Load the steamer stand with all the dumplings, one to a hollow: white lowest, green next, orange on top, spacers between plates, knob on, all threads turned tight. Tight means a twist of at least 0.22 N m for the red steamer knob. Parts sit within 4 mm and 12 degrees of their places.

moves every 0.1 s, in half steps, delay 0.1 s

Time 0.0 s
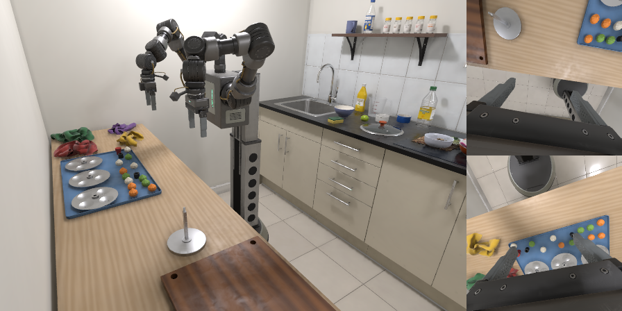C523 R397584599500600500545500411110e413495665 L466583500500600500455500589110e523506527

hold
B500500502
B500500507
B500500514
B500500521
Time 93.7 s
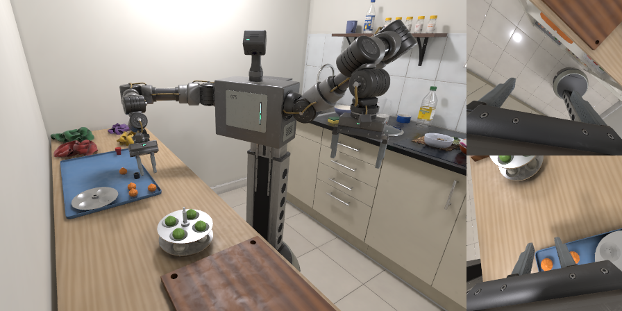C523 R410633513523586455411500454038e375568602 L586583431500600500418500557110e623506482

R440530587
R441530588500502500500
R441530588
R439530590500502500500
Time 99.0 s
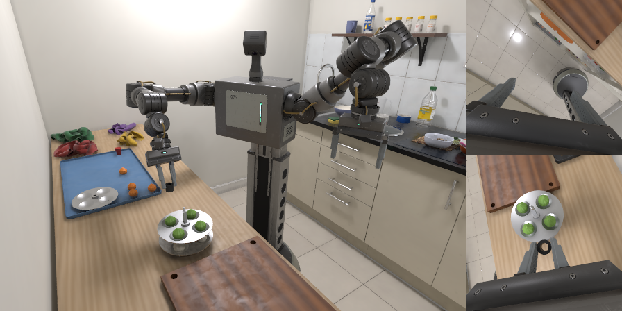C523 R447619456522587455410500457026e402558544 L586583431500600500418500557110e623506482

R561500410
R551500424
R538498442
R518498469
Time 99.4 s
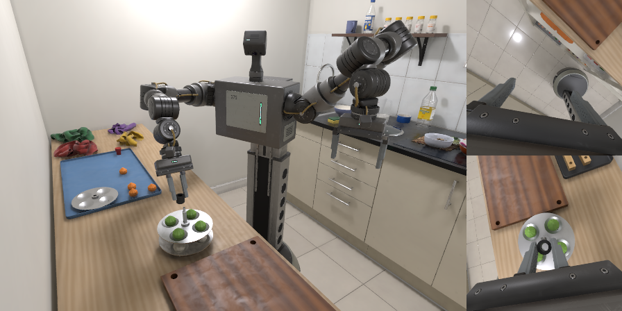C523 R459619439522587455410500457026e420557529 L586583431500600500418500557110e623506482

hold
R497500500
hold
hold
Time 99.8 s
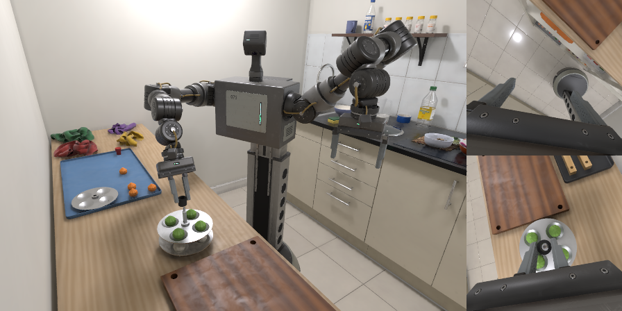C523 R460619436521586455410500457026e425557526 L586583431500600500418500557110e623506482

R504502502
R507506502
R505514503
R503522503
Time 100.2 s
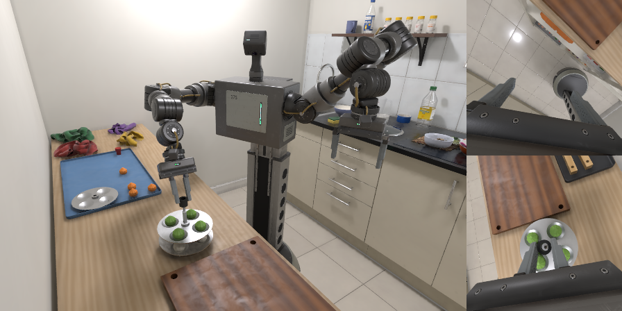C523 R461620436521587455410500457026e425557526 L586583431500600500418500557110e623506482

R498530501
R500540500
R500556500
R500568500
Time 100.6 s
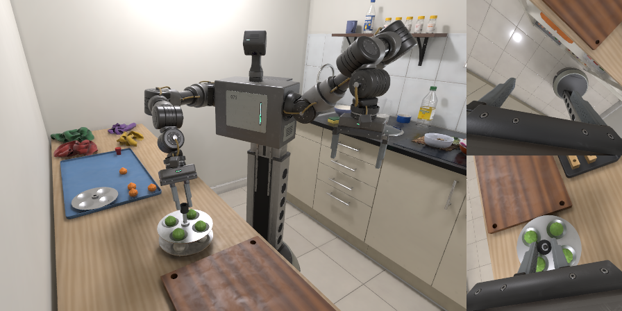C523 R461627437521587455410500457026e425561526 L586583431500600500418500557110e623506482

R500552500
R498528501500500500510
hold
hold
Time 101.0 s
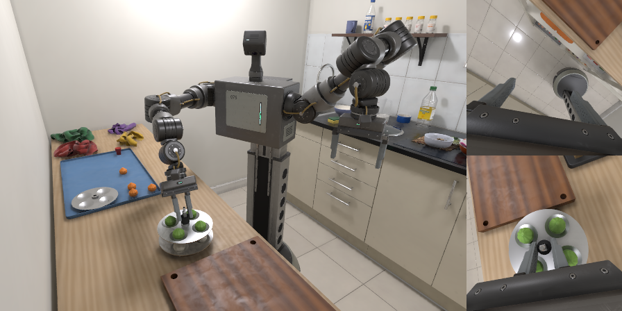C523 R461636437522586455410500457026e425568525 L586583431500600500418500557110e623506482

R500502500
R500496500
R500474500
R498446501500500500506
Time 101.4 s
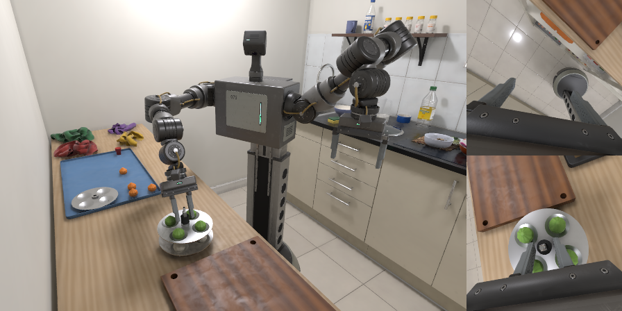C523 R461636437521587455410500457036e425568525 L586583431500600500418500557110e623506482

R495422509500504500500
R486414524500508500500
R468440553503518500500
R447476580504528502500
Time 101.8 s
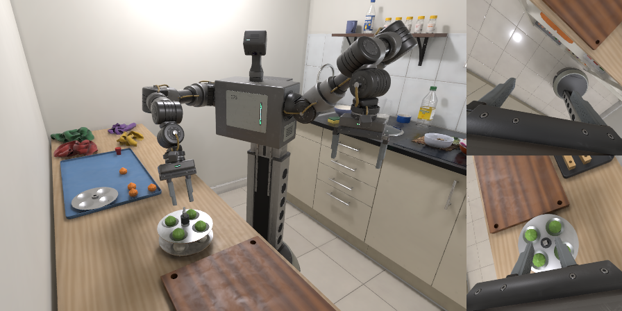C523 R459620440520587454408500461042e422559527 L586583431500600500418500557110e623506482

R436500595504534502500
R436504598503536500500
R437510599504536499500
R440514597506534501500e444488557
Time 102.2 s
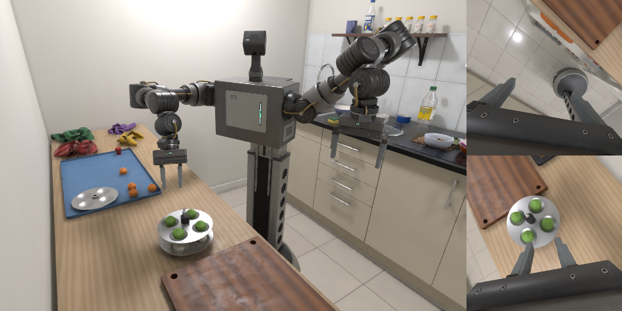C523 R447619459508588452401500484042e407557539 L585583431500600500418500557110e623506482

R440522597506534501500e451472559
R442528596506534501500e458464559
R442536596504534499500e459480557
R442540593504534499500e463498552
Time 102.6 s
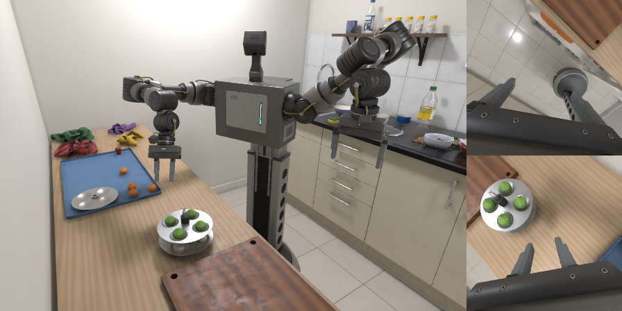C523 R435624479496589454400500508042e396553551 L586583431500600500418500557110e623506482

R444546591504532499500e469494550
R445548590504530499500e472500547
R447548589504530499500e469512550
R447552589504532499500e470524546
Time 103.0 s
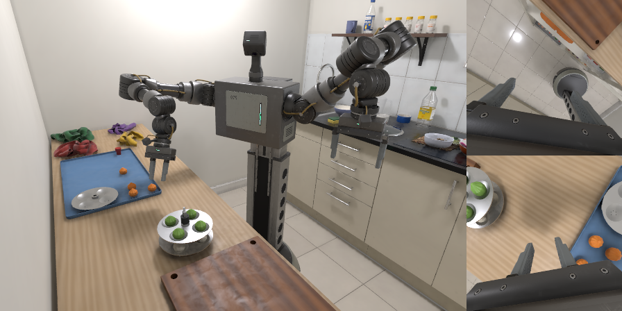C523 R423633498487590458405500531042e389552562 L586583431500600500418500557110e622506482

R447552589504532499500e474506547
R447550586504530499503e477504548
R457540573503524500500
R468532555503520500500
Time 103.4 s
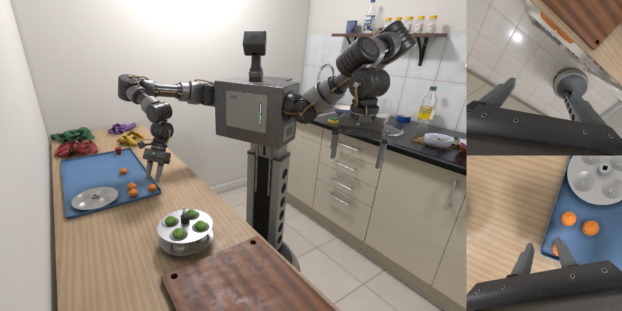C523 R412644516479591464414500551042e383555572 L586583431500600500418500557110e623506482

R482518531
R493506511502504499503
R500500500500500500503
R502500499500500500503
